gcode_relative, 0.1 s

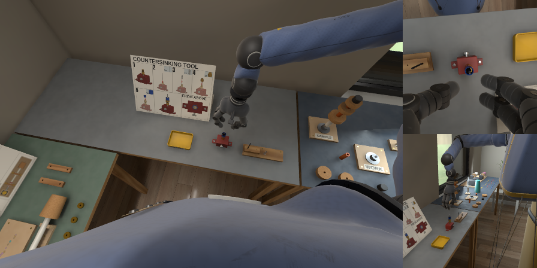R 534 -155 192, 4 7 -100, 42 91 8, 30, tips 0 -27 177, 15 26 178, -15 26 178. Camera 121 -11 915, 46 -3 -89, -7 -100 0

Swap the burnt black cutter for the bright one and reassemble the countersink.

G91 G1 X-1.0 Y-0.2 Z-5.8 A-1.1 B0.8 C-0.6 S30.3
